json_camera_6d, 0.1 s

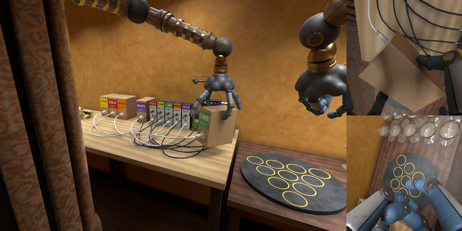R 499 -10 575, 50 70 52, -70 67 -23, 0, tips 0 22 144, 17 0 179, 0 -24 104, -18 0 179. L 203 -10 805, 0 96 29, -45 -26 85, 78, tips 0 48 178, 140 0 161, 2 -49 179, -139 0 161. Base. Camera 429, 1 -96 -29
{"right": {"position": [0.499, -0.010, 0.575], "rotation": [0.510, 0.250, -0.823, -0.703, 0.673, -0.231], "gripper": 0.000, "thumb": [0.000, 0.022, 0.144], "index": [0.017, 0.000, 0.179], "middle": [0.000, -0.024, 0.104], "ring": [-0.018, 0.000, 0.179]}, "left": {"position": [0.203, -0.010, 0.805], "rotation": [-0.893, 0.126, -0.432, -0.450, -0.258, 0.855], "gripper": 0.078, "thumb": [0.000, 0.048, 0.178], "index": [0.140, 0.000, 0.161], "middle": [0.002, -0.049, 0.179], "ring": [-0.139, 0.000, 0.161]}, "base": [0.000, 0.000, 0.000]}

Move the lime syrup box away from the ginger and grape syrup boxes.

{"right": {"position": [0.499, -0.011, 0.575], "rotation": [0.510, 0.250, -0.823, -0.702, 0.674, -0.230], "gripper": 0.000, "thumb": [0.000, 0.029, 0.135], "index": [0.017, 0.000, 0.178], "middle": [0.000, -0.025, 0.111], "ring": [-0.017, 0.000, 0.178]}, "left": {"position": [0.207, -0.006, 0.800], "rotation": [-0.846, 0.152, -0.511, -0.533, -0.246, 0.810], "gripper": 0.063, "thumb": [0.000, 0.010, 0.160], "index": [0.140, 0.000, 0.161], "middle": [0.000, 0.003, 0.150], "ring": [-0.140, 0.000, 0.160]}, "base": [0.000, 0.000, 0.000]}
